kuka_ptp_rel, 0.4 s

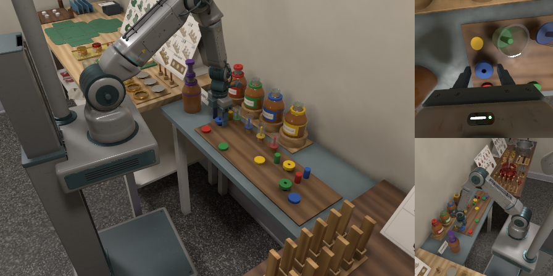R joints -2 49 13 113 -29 20 30, 505 99 34, 1 0 -100, 13 -99 0, 60. Torso joints 553. Base. Camera -25 -903 816, 34 72 -61, 90 -44 -2

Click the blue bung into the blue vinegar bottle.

PTP_REL {A1 -0.03, A2 0.11, A3 -0.05, A4 -0.04, A5 -0.02, A6 -0.08, A7 0.00}
GRIP(20.2)
